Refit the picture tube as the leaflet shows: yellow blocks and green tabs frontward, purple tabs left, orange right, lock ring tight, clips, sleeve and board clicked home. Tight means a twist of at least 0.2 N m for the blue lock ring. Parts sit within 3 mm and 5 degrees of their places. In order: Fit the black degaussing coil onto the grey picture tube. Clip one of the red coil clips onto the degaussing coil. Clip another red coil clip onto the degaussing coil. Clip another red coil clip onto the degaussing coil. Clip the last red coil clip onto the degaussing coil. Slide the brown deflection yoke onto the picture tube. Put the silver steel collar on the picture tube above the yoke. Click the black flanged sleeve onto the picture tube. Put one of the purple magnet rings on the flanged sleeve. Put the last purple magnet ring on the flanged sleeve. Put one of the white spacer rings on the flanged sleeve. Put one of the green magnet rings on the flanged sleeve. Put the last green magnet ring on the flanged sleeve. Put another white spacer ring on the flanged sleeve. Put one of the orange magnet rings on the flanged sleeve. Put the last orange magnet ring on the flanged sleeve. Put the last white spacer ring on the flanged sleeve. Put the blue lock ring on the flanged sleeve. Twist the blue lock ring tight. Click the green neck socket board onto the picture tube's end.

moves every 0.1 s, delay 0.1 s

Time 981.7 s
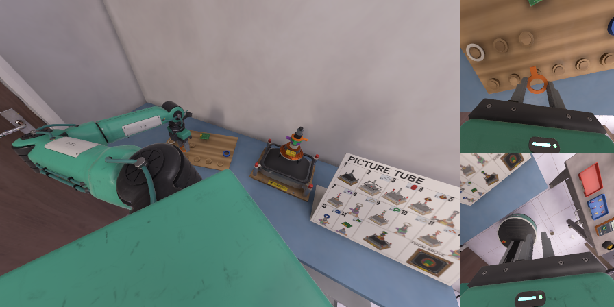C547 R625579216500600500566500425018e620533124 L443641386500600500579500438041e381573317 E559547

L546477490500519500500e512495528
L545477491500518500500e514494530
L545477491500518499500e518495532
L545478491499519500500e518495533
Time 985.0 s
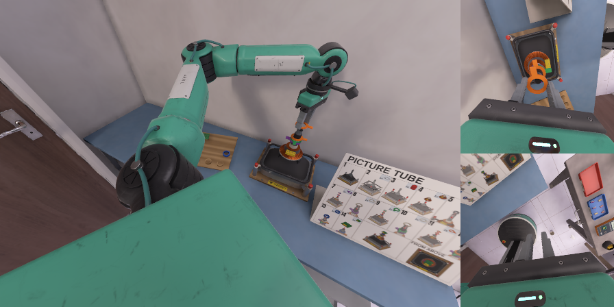C547 R624579216500600500566500425018e620533123 L568588365499600500423500437041e477540380 E559547

L498499499
hold
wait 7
L499502499
L499505498499499499500
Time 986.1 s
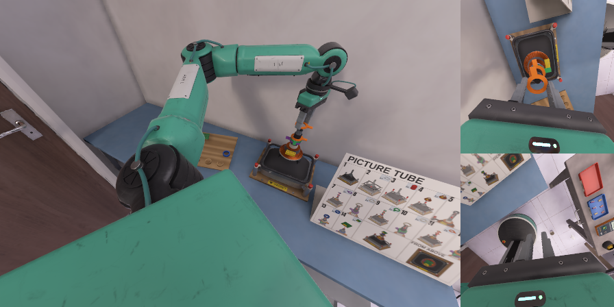C547 R624579216500600500566500425018e620533123 L568588365499600500423500436041e476540380 E559547

L499509498
L499511499
L500514499
L500515500
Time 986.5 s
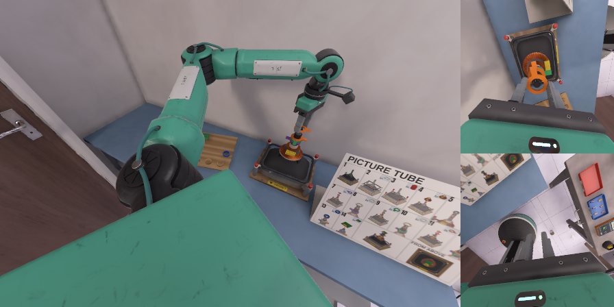C547 R624579216500600500566500425018e620533123 L568593364500600499423500436041e476541380 E559547

L499512500
L499508500
L499505499
L499504499
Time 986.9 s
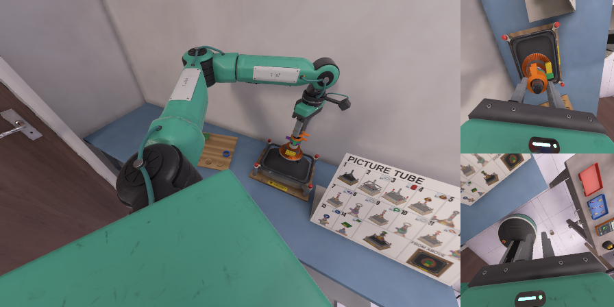C547 R624579216500600500566500425018e620533123 L568598364500600499423500436041e476543381 E559547

hold
hold
hold
L499503500
L499507500
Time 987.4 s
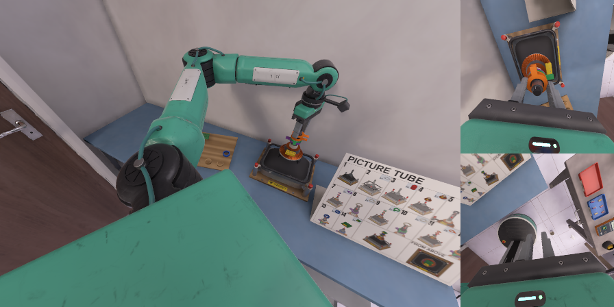C547 R624579216500600500566500425018e620533123 L568599364500600499423500436041e476544381 E559547

L499507499
L499505499
L499503499
L499501500500500500513
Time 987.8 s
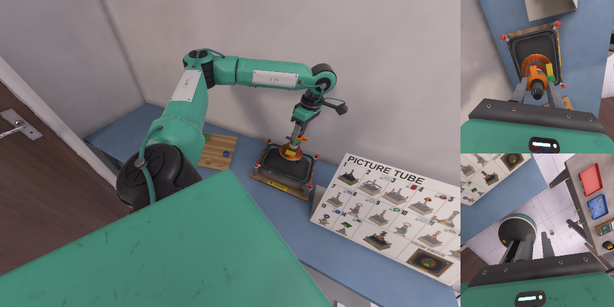C547 R624579216500600500566500425018e620533123 L568602364500600499423500436041e476545381 E559547

hold
L499499499
hold
hold
hold
